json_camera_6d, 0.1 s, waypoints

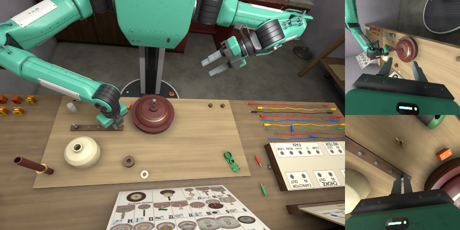R -248 47 701, -15 50 85, 65 -60 46, 8. L 138 -179 600, -80 35 48, 59 36 72, 56. Base. Camera 694, 15 -49 -86
{"right": {"position": [-0.248, 0.047, 0.701], "rotation": [-0.747, -0.622, 0.234, 0.648, -0.604, 0.464], "gripper": 0.008}, "left": {"position": [0.138, -0.179, 0.600], "rotation": [-0.085, -0.864, 0.496, 0.589, 0.358, 0.724], "gripper": 0.056}, "base": [0.000, 0.000, 0.000]}

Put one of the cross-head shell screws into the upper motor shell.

{"right": {"position": [-0.246, 0.043, 0.695], "rotation": [-0.748, -0.621, 0.236, 0.649, -0.609, 0.456], "gripper": 0.000}, "left": {"position": [0.138, -0.179, 0.600], "rotation": [-0.085, -0.864, 0.496, 0.589, 0.358, 0.724], "gripper": 0.056}, "base": [0.000, 0.000, 0.000]}
